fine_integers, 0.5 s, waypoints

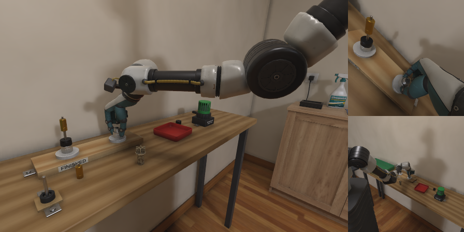R 573 -461 848, 0 0 -100, 89 -46 0, 10, tips 12 29 125, 17 64 126, 6 44 70, -10 42 62, -21 41 56. Base. Camera 358 55 1068, 5 -96 -28, -100 -6 4
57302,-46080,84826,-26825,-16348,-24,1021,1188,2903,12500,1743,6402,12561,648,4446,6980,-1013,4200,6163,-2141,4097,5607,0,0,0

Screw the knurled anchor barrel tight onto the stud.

57265,-46026,84880,-26826,-16338,-32,1709,1073,2497,12415,1811,6916,12552,648,4441,6896,-1017,4195,6156,-2137,4102,5579,-1,7,1
